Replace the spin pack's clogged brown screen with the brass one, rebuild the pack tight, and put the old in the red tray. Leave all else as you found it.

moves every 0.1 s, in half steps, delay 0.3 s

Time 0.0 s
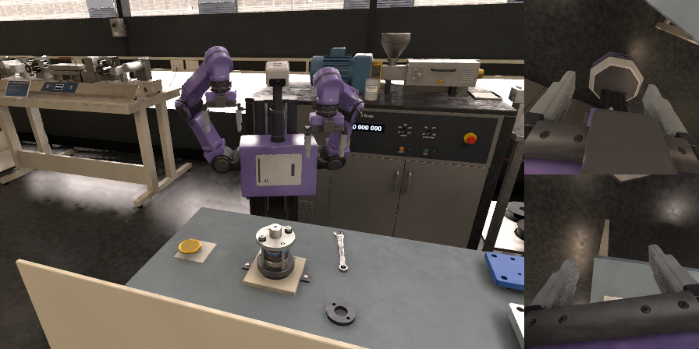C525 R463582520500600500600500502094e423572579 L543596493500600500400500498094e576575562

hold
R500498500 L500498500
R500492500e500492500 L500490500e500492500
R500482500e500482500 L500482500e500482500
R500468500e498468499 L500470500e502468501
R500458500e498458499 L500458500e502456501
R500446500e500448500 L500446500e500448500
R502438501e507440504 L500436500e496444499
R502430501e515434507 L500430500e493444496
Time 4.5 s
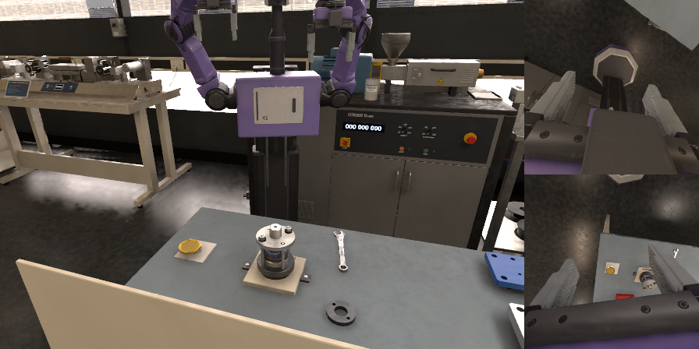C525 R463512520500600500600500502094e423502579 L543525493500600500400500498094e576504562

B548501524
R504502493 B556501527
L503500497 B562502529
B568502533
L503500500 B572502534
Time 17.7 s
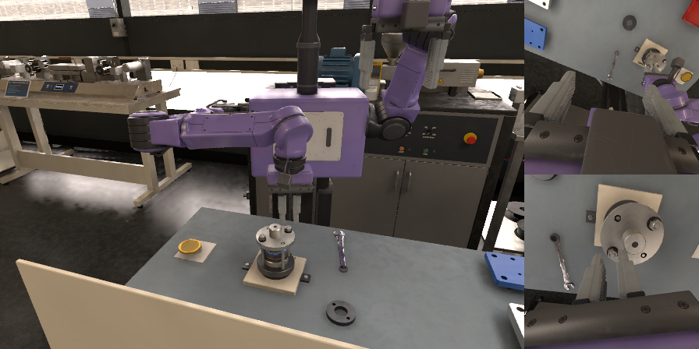C525 R510604414500600500401500510019e430555439 L552525389500600500400500506094e590504455

R500500500500660500500
R499498502500660500500e513440519
R499498502500660500500
R500498500500660500500e517442523
R500500500500660500500
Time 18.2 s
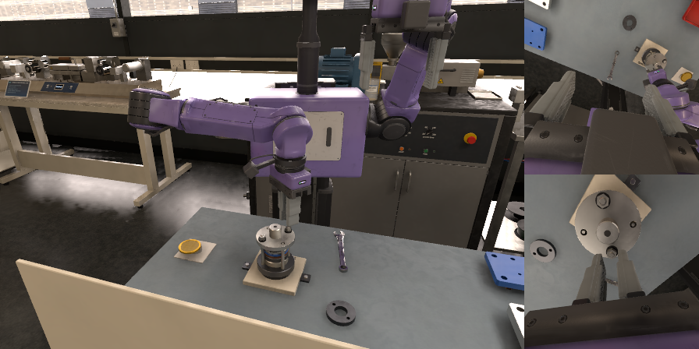C525 R510604414500600500462500592019e431543442 L552525389500600500400500506094e591504455

R500500500500660500500e526440525
R500500500500660500500
R500498500500660500500e530440529
R500498500500660500500
R500498500500660500500e539440534
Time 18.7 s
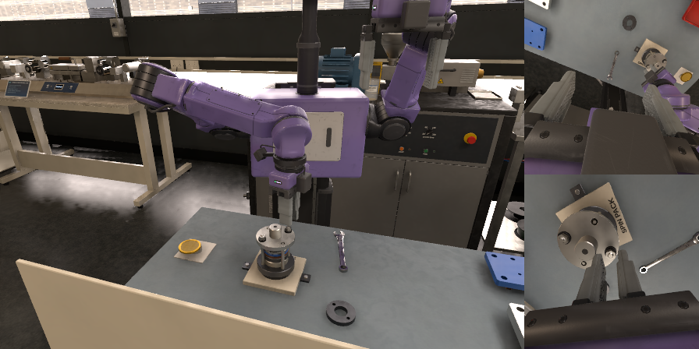C525 R510604414500600500564500577019e435531447 L552525389500600500400500506094e590505455

R500500500500660500500
R500504500500660500500e551442536
R500510500500660500500
R500524500500660500500e566450534
R500534500500654500500e573456529
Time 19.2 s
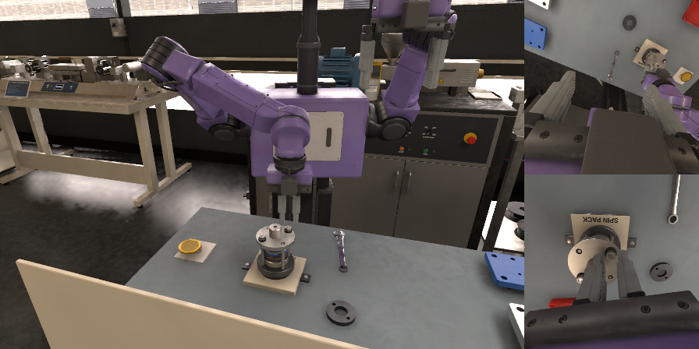C525 R510604414500600500598500479019e442518453 L552525389500600500400500506094e590504455

R498530499497614500500e555472519
R498518499497566500500e532484512
Re512494505
hold
hold
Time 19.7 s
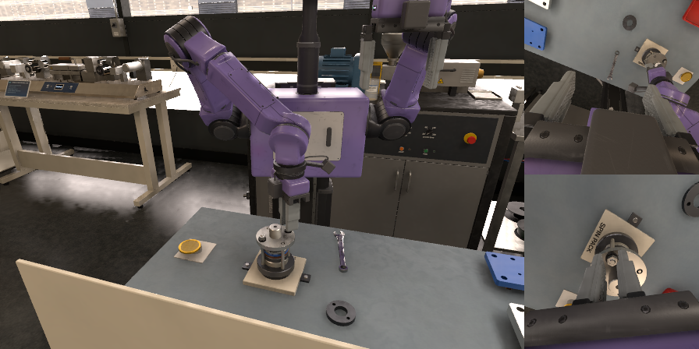C525 R510609414500600501531501405019e455509459 L552525389500600500400500506094e591504455

hold
R500500500500500500481
hold
hold
hold
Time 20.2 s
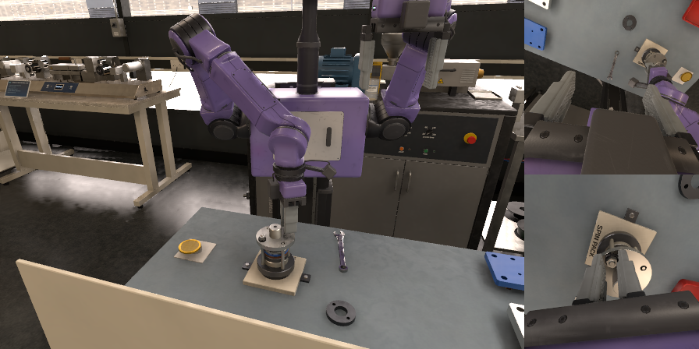C525 R510609414500600499520499402019e457508460 L552525389500600500400500506094e591504455

R500500500500472500500
R502500501500424500500
R502500501500378500500e442542466
R502500501501350498500
R502500501503340500500e429564454
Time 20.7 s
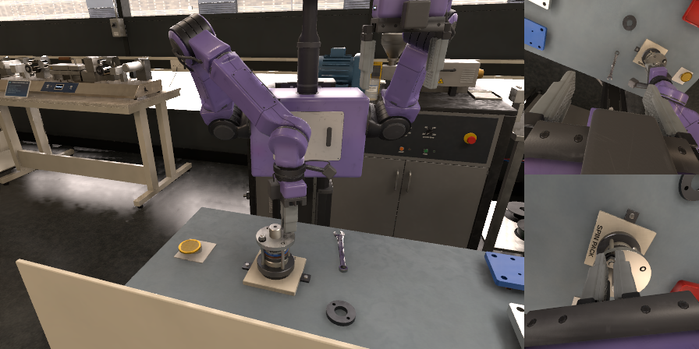C525 R510609414500600499525499403012e457508459 L552525389500600500400500506094e591504455

R500500500503336500500
R502500501500334500500e440568459
R502500501501334498500
R503500500501334498500e451572465
R503500500501334498500
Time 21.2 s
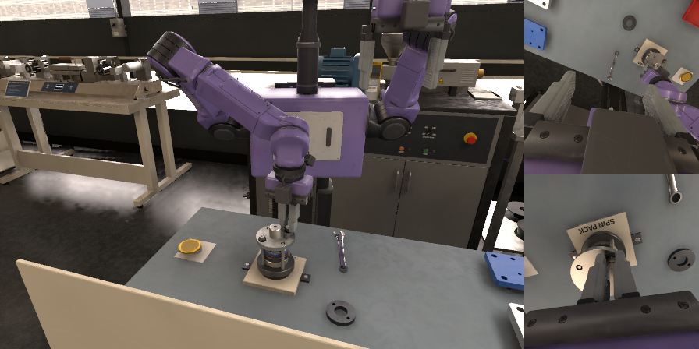C525 R510609414500600500595500469012e445517452 L552525389500600500400500506094e591504455

R503500500501334498500e461572472
R503500500500334497500
R503500500501334498500e471570475
R504500501501334498500
R504500501501334498500e479568479
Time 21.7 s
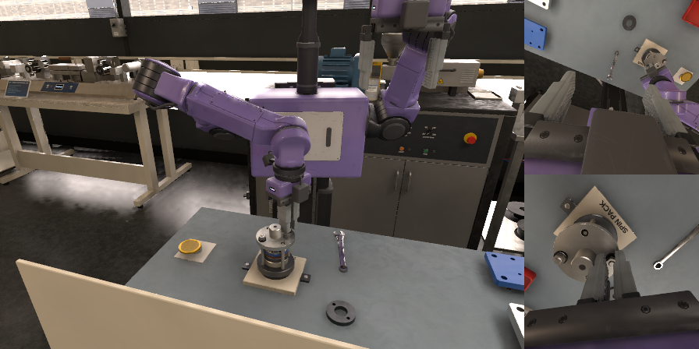C525 R510609414499600500569500573012e436530446 L552525389500600500400500506094e591504455

R504500501501334498500
R504500501501334498500e483568483
R503500503501334498500
R503500503501334498500e489568485
R503500503501334498500
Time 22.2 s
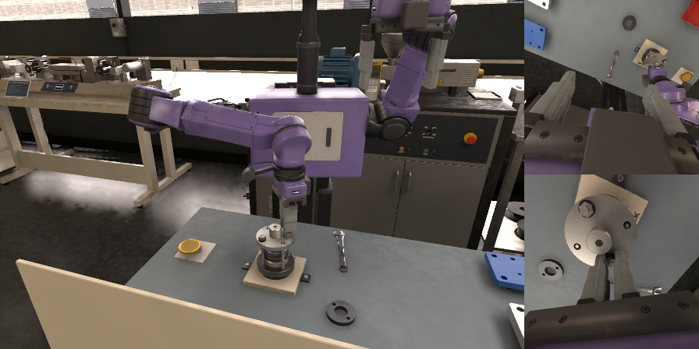C525 R510609414499600500464500593012e432543442 L552525389500600500400500506094e591504455

R505500504501334498500e495568488
R503500503501334498500
R503500503501334498500e499564492
R502500504501334498500
R502500504501334498500e502564491
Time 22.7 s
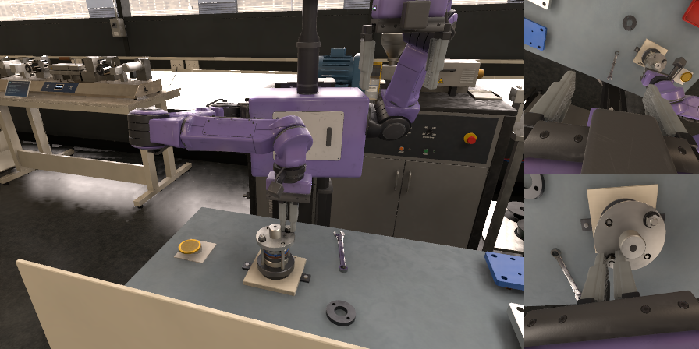C525 R510609414499600500400499509012e430555439 L552525389500600500400500506094e591504456

R502500504501334498500
R502500504501334498500e510570495
R500500503501334498500
R500500503500362500500
R500500503500410500500
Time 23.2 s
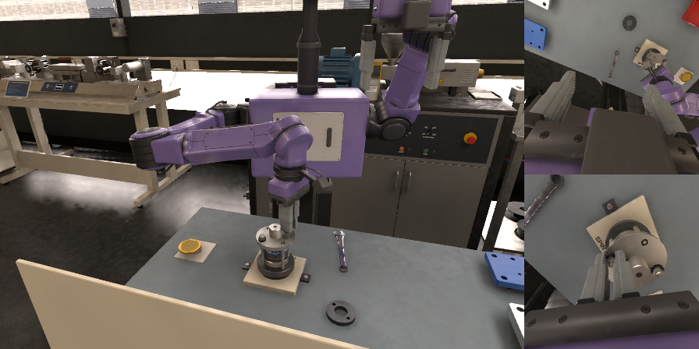C525 R510609414500600500449500414012e430566437 L552525389500600500400500506094e590505455

R502500501500456500500
hold
hold
hold
R502500501500500500510
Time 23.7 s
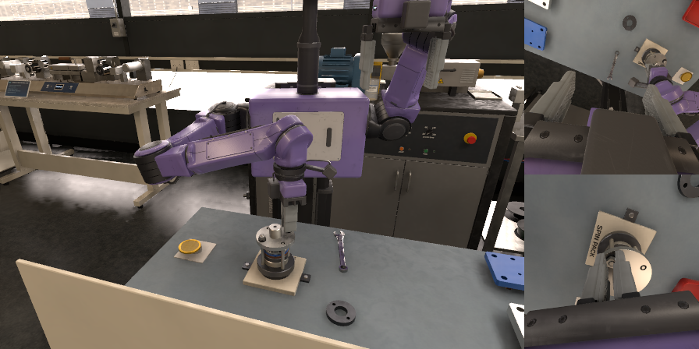C525 R510609414500600500519500402012e432575437 L552525389500600500400500506094e591504455

R500500503500500500507
R500498500500504500500e503506500
R500484500500522500500
R500472500500550500500
R500468500500588500500
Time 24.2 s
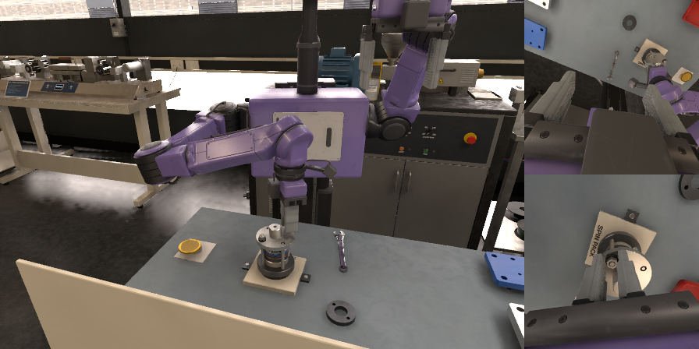C525 R510609414500600500520500402019e432575437 L552525389500600500400500506094e590504455

R500474500500622500500e489432504
R500484500500644500500e489432506
R500492500500656500500e491438508
R498496499500660500500e491438511
R500498500500660500500
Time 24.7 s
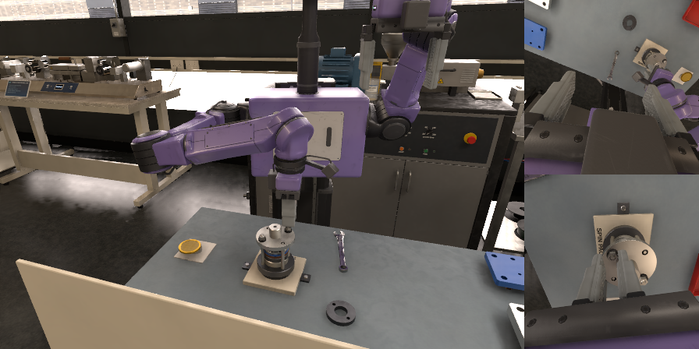C525 R510605414500600500473500404019e432568437 L552525389500600500400500506094e591504455

R500500500500660500500e494438513
R500500500500660500500
R500500500500660500500e501442514
R500498500500660500500
R500498500500658500500e507440517
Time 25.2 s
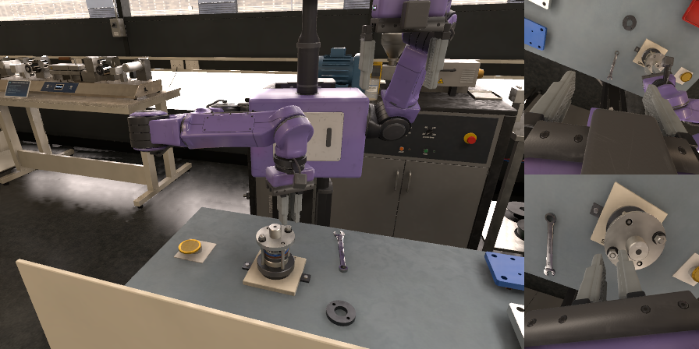C525 R510604414500600500402500478019e430556439 L552525389500600500400500506094e590505455

R500498500500658500500e508440518
R500500500500658500500
R499500502500660500500e514440520
R499500502500660500500
R500498500500660500500e520440523
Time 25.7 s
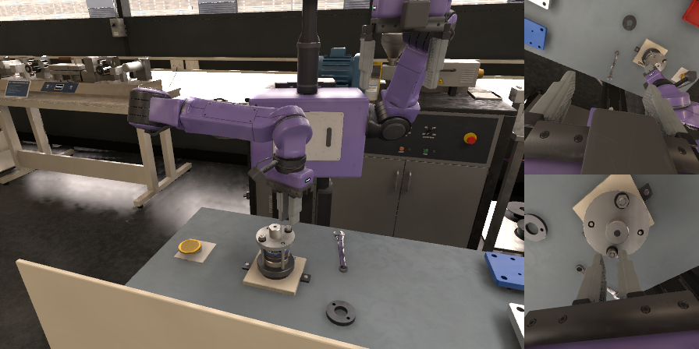C525 R510604414500600500434500576019e431544442 L552525389500600500400500506094e590504455

R500498500500660500500
R500498500502660501500e529440525
R500500500500660500500
R500500500500660500500e535440530
R500500500500660500500
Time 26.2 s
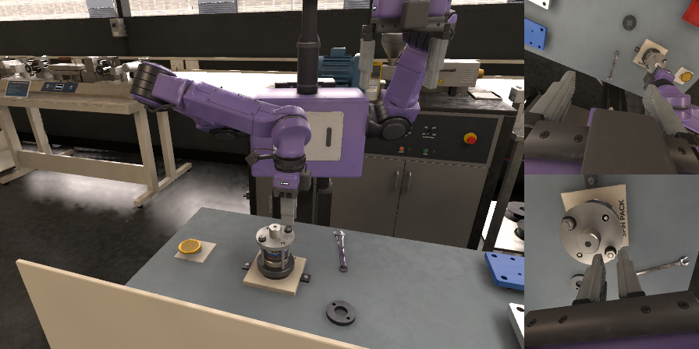C525 R510604414500600500546500589019e436529447 L552525389500600500400500506094e591504455

R500498500500660500500e544440535
R500498500500660500500
R500500500500660500500e555442540
R500504500500658500500
R500510500500658500500e567450539
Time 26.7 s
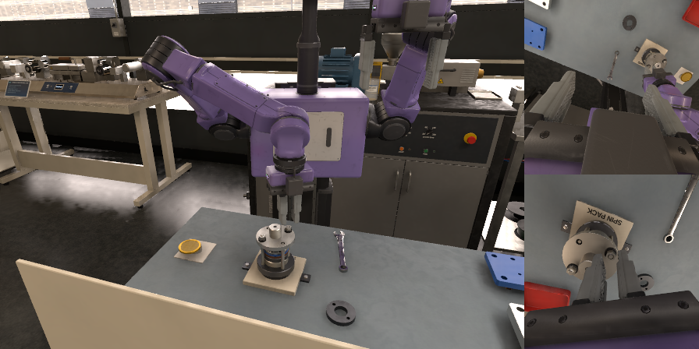C525 R510604414500600500600500501019e444517454 L552525389500600500400500506094e590504455

R500522500500660500500e578454536
R498532499500654500500e580464530
R498528499500616500500e562476520
hold
hold
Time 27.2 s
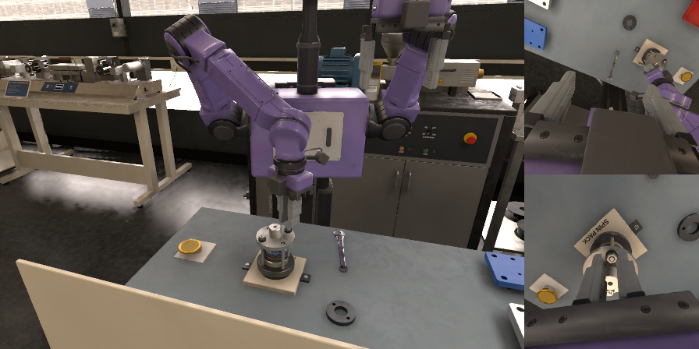C525 R510606414500600500557500418019e454508460 L552525389500600500400500506094e590504455

hold
hold
hold
R500500500500500500481
hold
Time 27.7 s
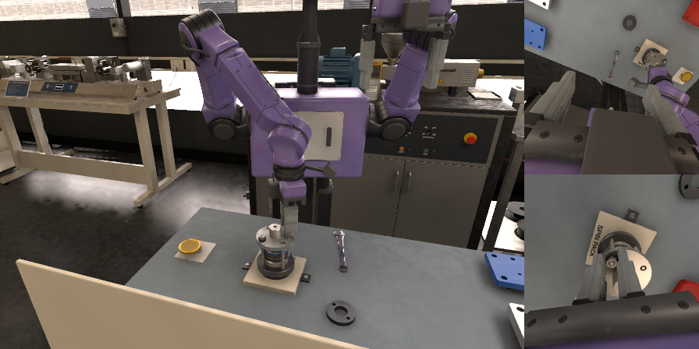C525 R510609414500600500520500402019e462505463 L552525389500600500400500506094e591504455

hold
hold
R502500501500472500500
R502500501500426500500
R502500501500378500500e439534466
R502500501500350500500
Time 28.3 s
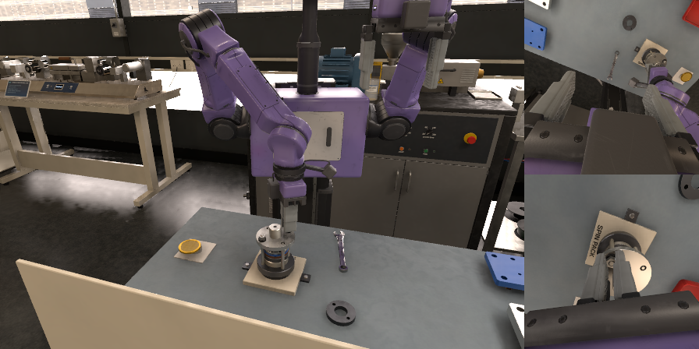C525 R510609414500600500520500402012e462505463 L552525389500600500400500506094e591504455

R502500501500338500500e420556452
R502500501501334498500
R502500501501334498500e427566453
R502500501501334498500
R502500501501334498500e442570460
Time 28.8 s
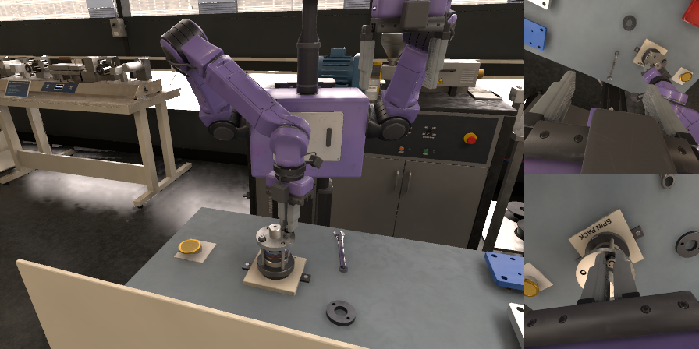C525 R510609414499600500591500459012e449513455 L552525389500600500400500506094e591504455

R503500500501332498500
R503500500501332498500e454574465
R503500500501334498500
R503500500501334498500e464572471
R504500501501334498500
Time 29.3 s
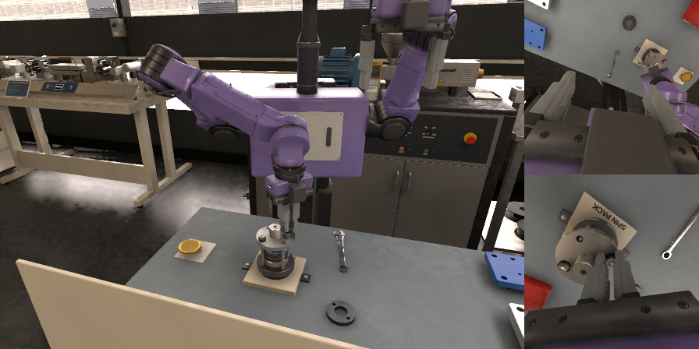C525 R510609414499600500583500555012e440523449 L552525389500600500400500506094e591504455

R504500501501334498500e473570476
R504500501501334498500
R503500503501334498500e480568480
R503500503501334498500
R503500503501334498500e486568483
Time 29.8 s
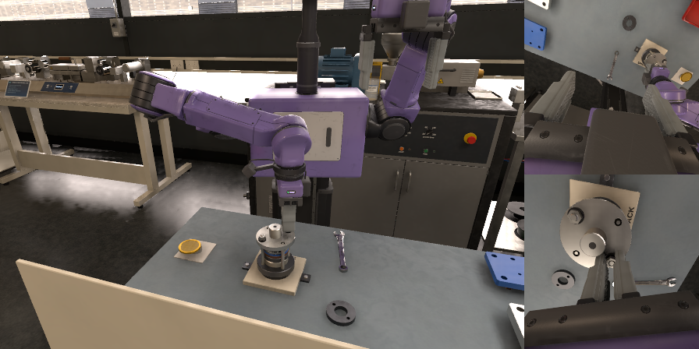C525 R510609414499600500486500599012e434536444 L552525389500600500400500506094e591504455

R503500503501334498500
R503500503501334498500e488568487
R503500503501334498500
R503500503501332498500e496564489
R503500503501332498500e498566490
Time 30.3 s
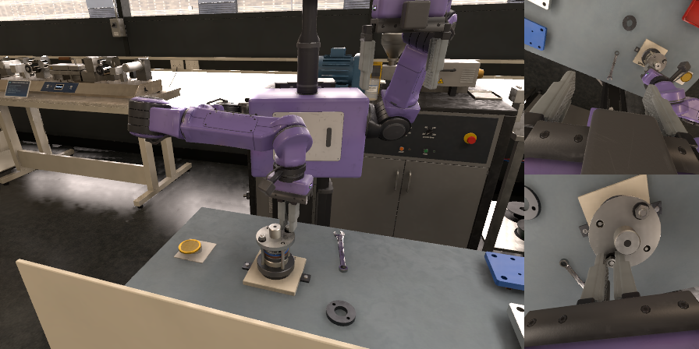C525 R510609414499600500405499531012e431548440 L552525389500600500400500506094e591504455

R502500504501332498500
R502500504501334498500e505566491
R502500504501334498500
R502500504501334498500e511568494
R500500503500360500500
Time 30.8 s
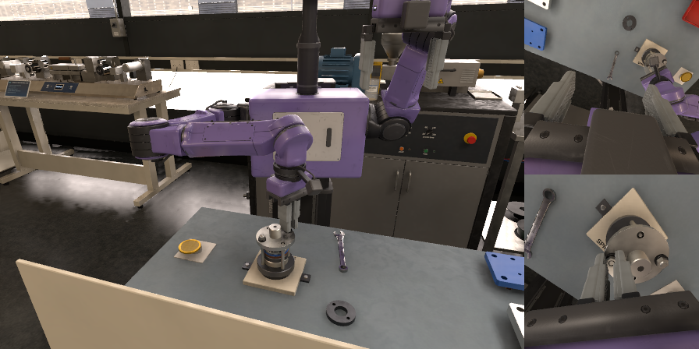C525 R510609414500600500431499428012e430560438 L552525389500600500400500506094e590505455

R502500501500408500500
hold
hold
hold
hold
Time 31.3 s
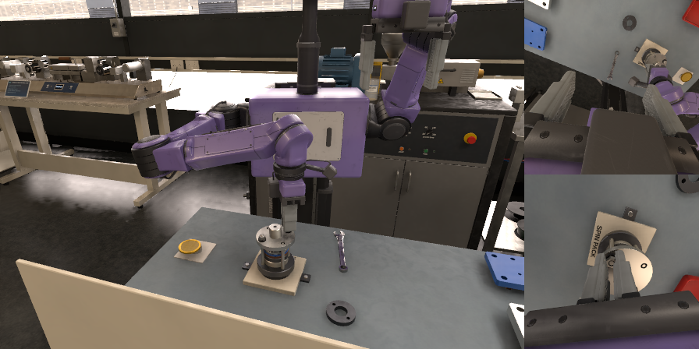C525 R510609414500600500517500401012e431571437 L552525389500600500400500506094e591504455

R502500501501500498510
R502500501501500498507
hold
R500500500500500500500
R500498500500504500500
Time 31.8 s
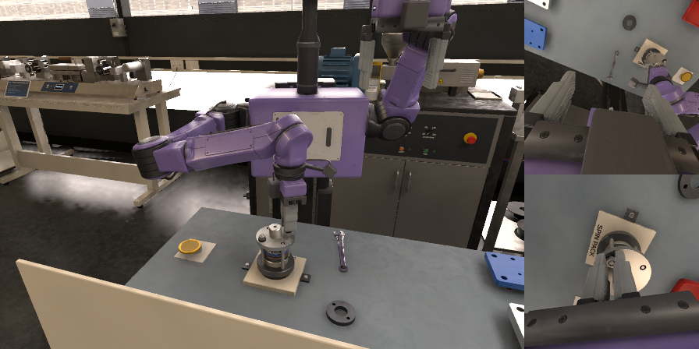C525 R510609414500600500520500402022e431572437 L552525389500600500400500506094e591504455

R499486502500522500500
R500472500500548500500
R500470500500588500500e496446502
R500476500500622500500e496436505
R500486500500646500500e493436508
R500492500500656500500e494434510
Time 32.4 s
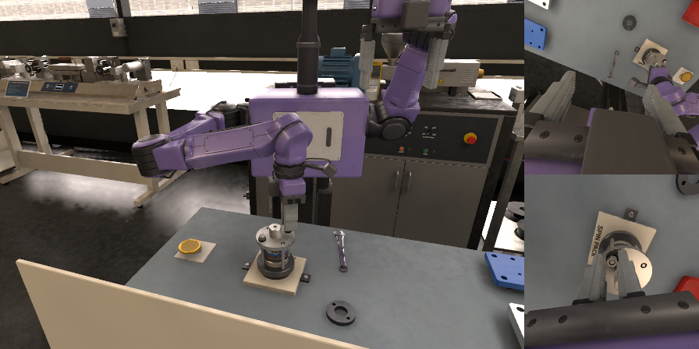C525 R510607414500600500511500401019e431570437 L552525389500600500400500506094e591504455

R500496500500658500500e495436512
R500498500500658500500
R500500500500660500500e499442513
R500500500500660500500
R499500502500660500500
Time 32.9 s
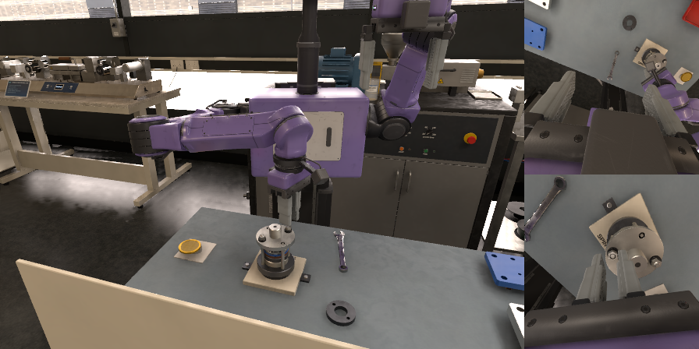C525 R510604414500600500428500431019e430558438 L552525389500600500400500506094e591504455

R499500502500660500500e508438518
R500498500500660500500
R500498500500660500500e514442517
R500498500500658500500
R500500500500658500500e517442520
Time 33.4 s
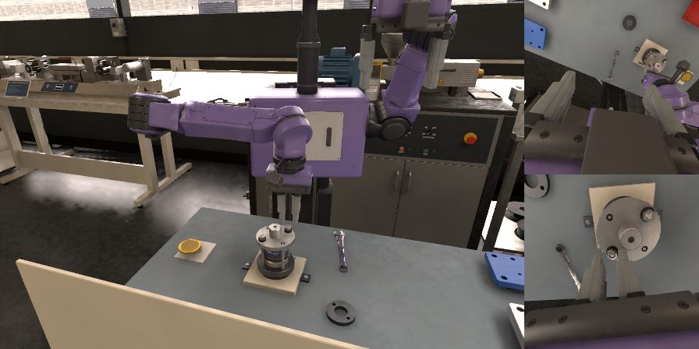C525 R510604414500600500405500531019e431545441 L552525389500600500400500506094e591504455

R500500500500660500500
R500500500500660500500e526440525
R500498500500660500500
R500498500500660500500e533440529
R500498500500660500500
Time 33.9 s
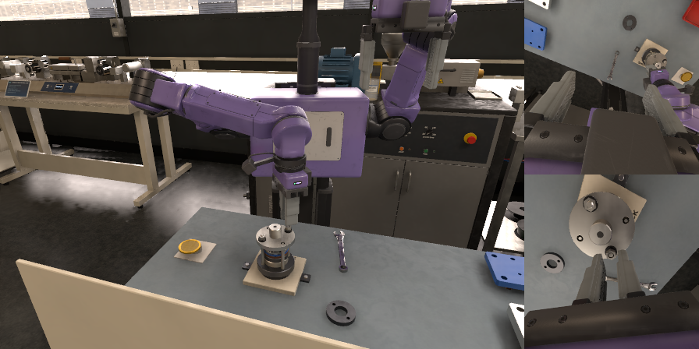C525 R510604414500600500483500598019e434533445 L552525389500600500400500506094e591504455

R500500500501660498500
R500500500500660500500e545438536
R500500500500660500500
R500498500500658500500
R498500499500658500500e563444544
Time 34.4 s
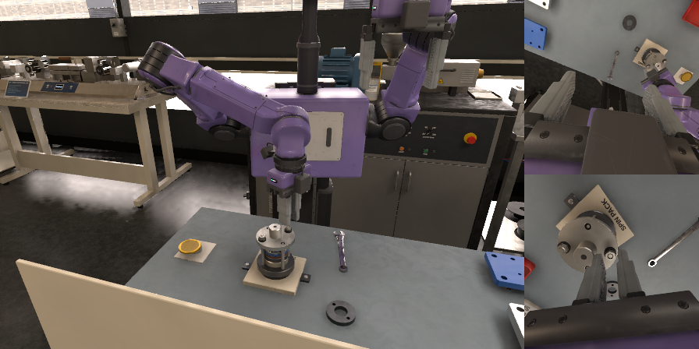C525 R510604414500600500585500552019e443518453 L552525389500600500400500506094e590504455

R498502499500660500500
R500508500500660500500e572456542
R500520500500662500500e581462538
R500530500500654500500e582472531
R498526499500614500500e564482521
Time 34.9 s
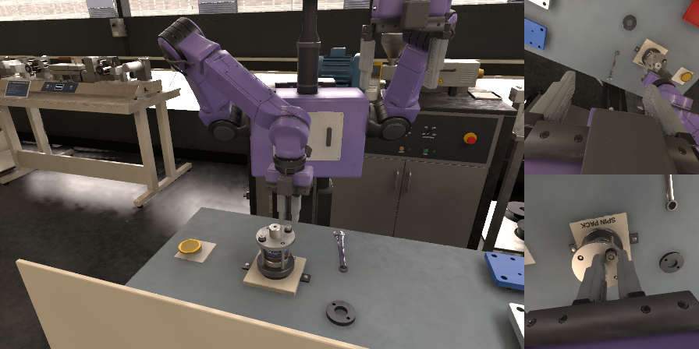C525 R510604414500600500591500459019e452509459 L552525389500600500400500506094e591504455

R498516499499566502500e538492512
Re515496505
hold
hold
hold
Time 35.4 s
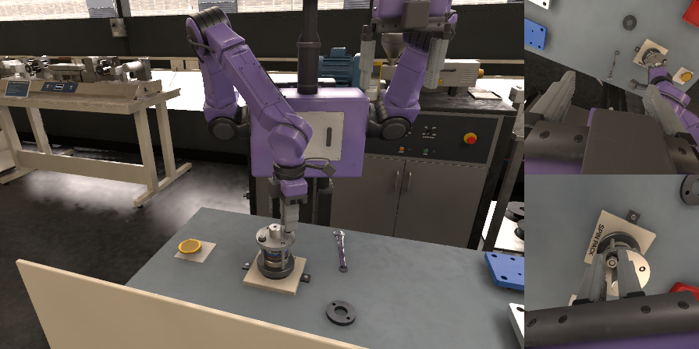C525 R510609414500600500523500403019e466504465 L552525389500600500400500506094e591504455

R500500500500500500481
hold
hold
hold
R502500501500472500500
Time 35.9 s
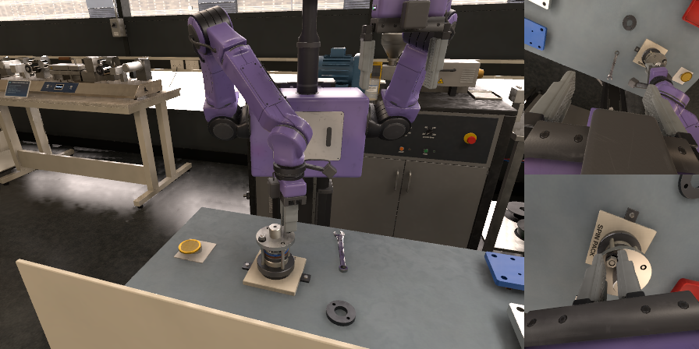C525 R510609414500600500520500402012e467503465 L552525389500600500400500506094e591504455

R502500501500424500500
R502500501501378498500e435528465
R502500501501350498500
R502500501501338498500e413548451
R502500501501334498500
R502500501501334498500e420560452
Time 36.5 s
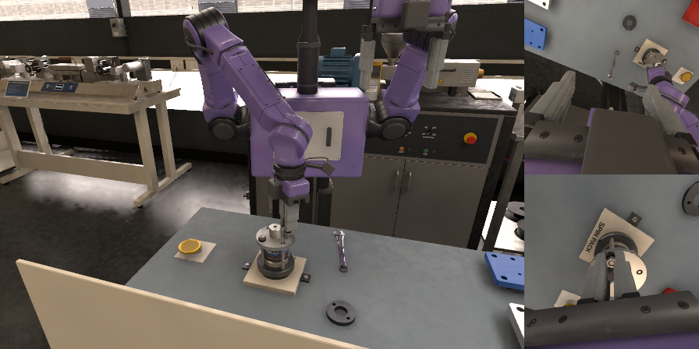C525 R510609414499600500547500412012e463505463 L552525389500600500400500506094e591504455

R502500501501334498500
R502500501501334498500e435568456
R503500500501334498500
R503500500501334498500e446572461
R503500500501334498500
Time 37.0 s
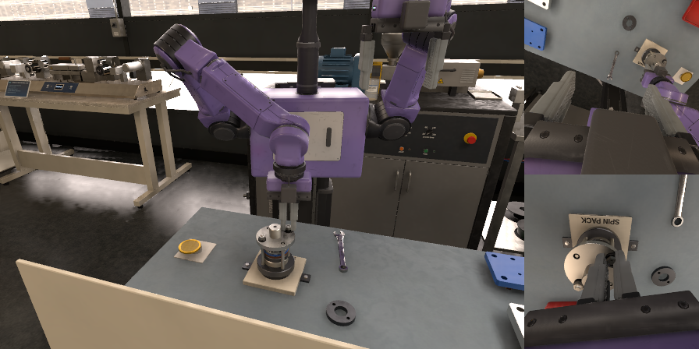C525 R510609414500600500600500503012e448515454 L552525389500600500400500506094e591504455

R503500500501334498500e458572466
R504500501501334498500
R504500501501334498500e467570471
R504500501501334498500
R503500503501334498500e474570478
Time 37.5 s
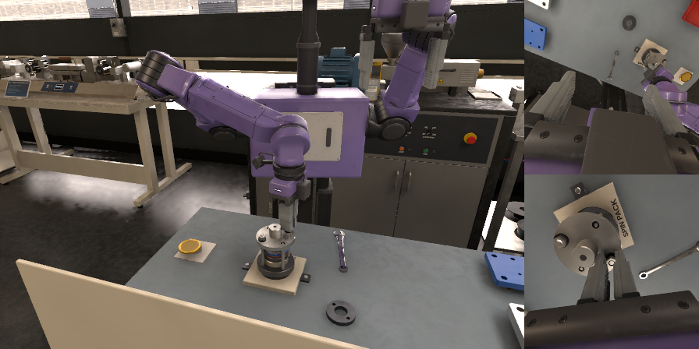C525 R510609414499600500541500591012e438527447 L552525389500600500400500506094e591504455

R503500503501334498500
R503500503501334498500e482570481
R503500503501334498500
R503500503501334498500e488568484
R503500503501332498500
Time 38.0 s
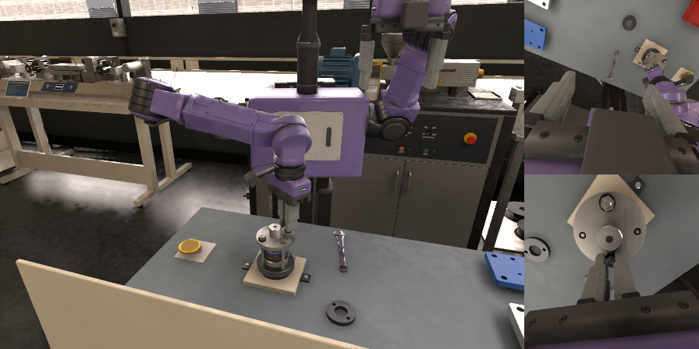C525 R510609414499600500436499577012e432540442 L552525389500600500400500506094e591504455

R503500503501332498500e493566486
R503500503501332498500
R503500503501334498500e499564489
R502500504501334498500
R502500504501334498500e502568491
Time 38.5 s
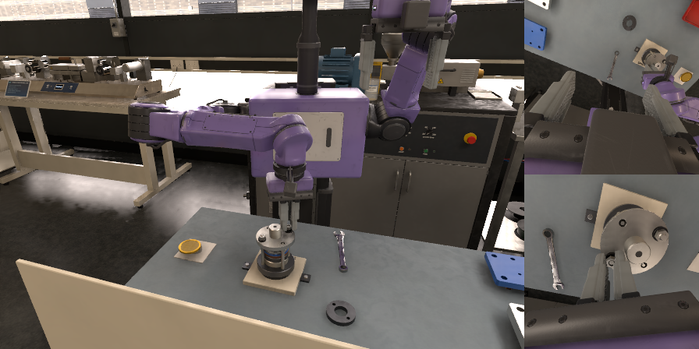C525 R510609414499600500406499465012e430555439 L552525389500600500400500506094e590505455

R500500503501334498500
R500500503500360500500
R502500501500408500500
hold
hold
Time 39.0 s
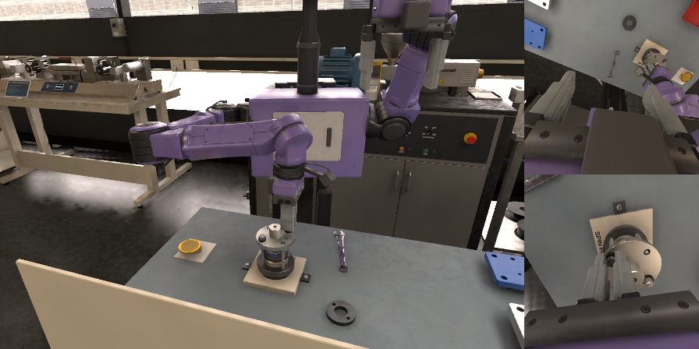C525 R510608414500600500480500402012e430564438 L552525389500600500400500506094e591504455

hold
hold
R502500501500500500510
R502500501500500500507
R502498501500504500500
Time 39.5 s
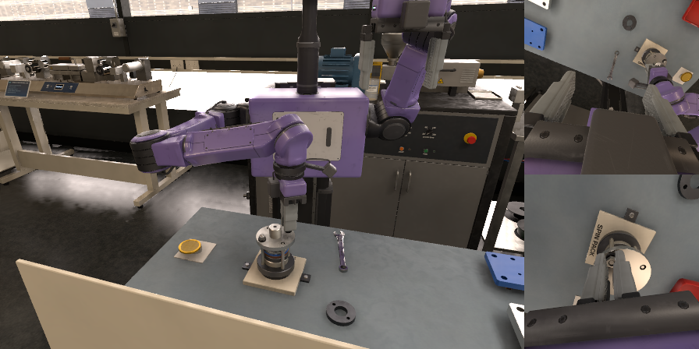C525 R510608414500600500520500402012e431568437 L552525389500600500400500506094e591504455

R500486500500524500500e499490502
R500476500500550500500
R500472500500588500500
R499478502500622500500e493440508
R499486502500644500500e494436510
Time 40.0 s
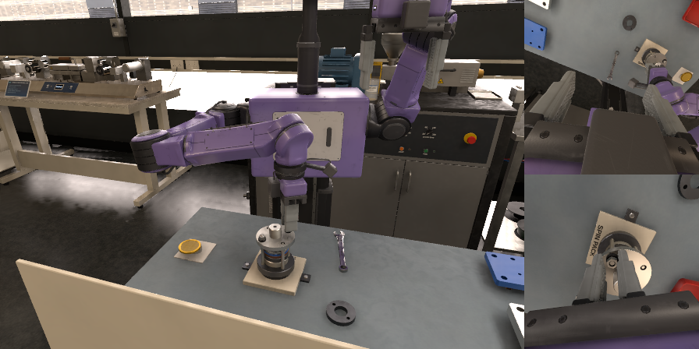C525 R510608414500600500515500401019e431567437 L552525389500600500400500506094e591504455

R499494502500654500500e495438512
R500498500500658500500
R500498500500660500500e501438514
R500498500500660500500
R500498500500660500500e505442515
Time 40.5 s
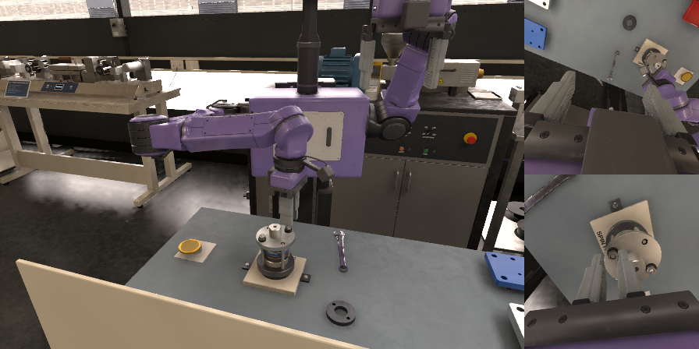C525 R510604414500600500445500417019e430557438 L552525389500600500400500506094e591504455

R500500500500660500500
R500500500500660500500e512442516
R500500500500660500500
R500498500500660500500e516440522
R500498500500660500500
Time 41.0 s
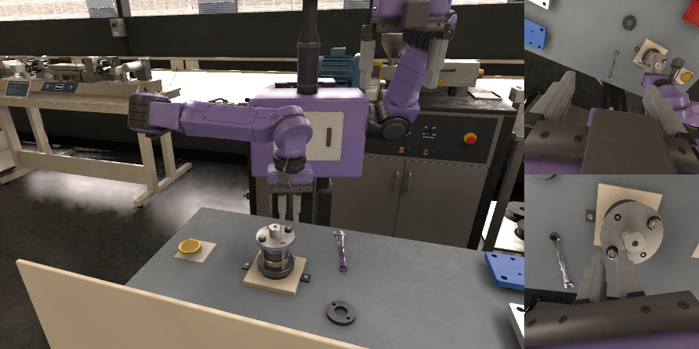C525 R510604414500600500402500521019e431542442 L552525389500600500400500506094e591504455

R500500500500660500500e522440524
R500500500500660500500
R498500499500660500500e529438528
R500498500500658500500
R500498500500658500500e539438531
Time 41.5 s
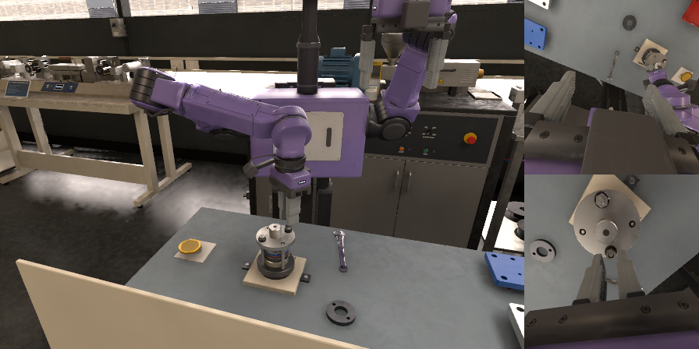C525 R510604414500600500473500596019e435530447 L552525389500600500400500506094e591504455

R500498500502658501500
R500500500500660500500e548440536
R498500499500660500500
R500500500500660500500e557444541
R500498500500660500500
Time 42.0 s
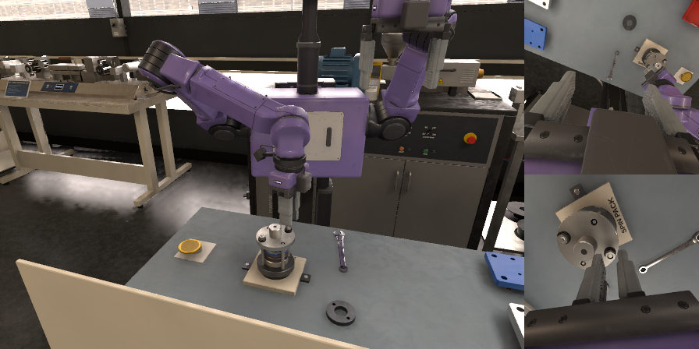C525 R510604414500600500564500577019e441520452 L552525389500600500400500506094e591504455

R500498500500660500500e568450543
R500502500500660500500
R500508500500660500500
R500520500500660500500e586468538
R498528499500654500500e586478532
